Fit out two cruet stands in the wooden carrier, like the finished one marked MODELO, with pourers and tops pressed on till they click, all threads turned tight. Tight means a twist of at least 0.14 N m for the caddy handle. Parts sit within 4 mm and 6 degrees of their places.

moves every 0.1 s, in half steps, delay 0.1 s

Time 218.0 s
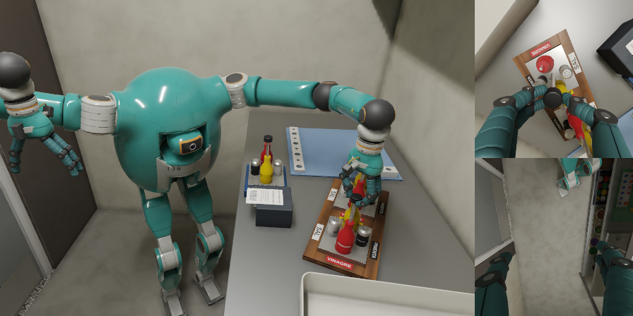C531 R387601408500600499600500498126t500425646i512574647m488574647e325570440 L578629414500600501446499584020t500519645i512482646m488482646e571586487

L500502500500502500500t500502500i500498500m500498500
Lt500503500i500497500m500497500
Lt500503500i500496500m500496500
Lt500504500i500495500m500496500
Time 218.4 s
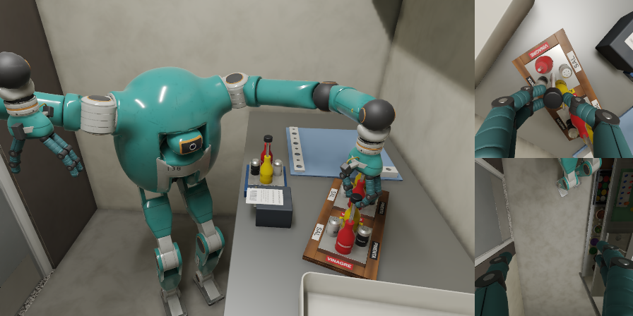C531 R387601407500600499600500498126t500425646i512574647m488574647e325570440 L578629414500600501449499586025t500522645i512480647m488480646e571586487

L500500500
L500500500500494500500m500498500
L500500500500474500500
L500500500500448500500
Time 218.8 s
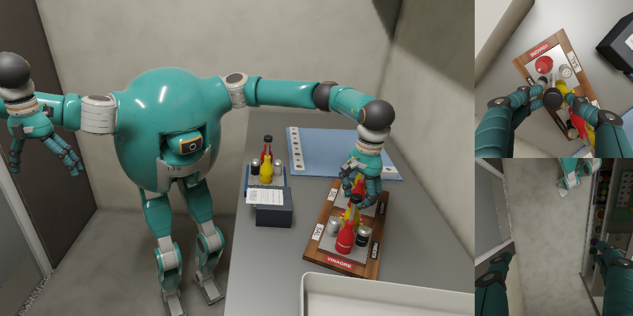C531 R387601407500600499600500498126t500425646i512574647m488574647e325570440 L578629415500600501448499585033t500526645i512475647m488476646e571586487

L500500498500416500500
L500500498500394500500
L500500498500384500500
L500500500500380500500
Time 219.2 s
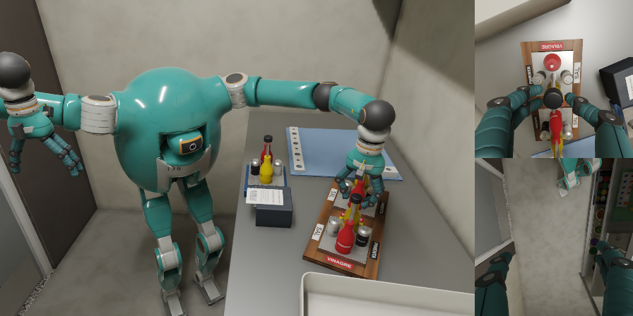C531 R387601407500600499600500498126t500425646i512574647m488574647e325570440 L578629414499600501410499544033t500526645i512475647m488475646e571586487

L500500500500380500500
L500500498500380500500
L500500498502380500500
L502500498502380500500
